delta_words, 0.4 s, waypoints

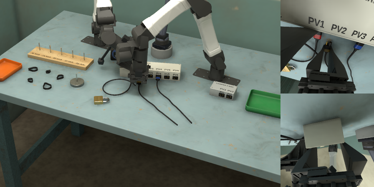R -24 1045 1734, 79 60 -10, 12 1 99, 70. L 5 1069 1645, -4 100 4, 100 4 -7, 17. Camera 1885, 0 57 82, 100 -1 0

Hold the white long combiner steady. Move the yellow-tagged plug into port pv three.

R tipaway 0 close 10 L right 15 up 8 near 2 tipnear 1 cw 2 tipright 1 close 10
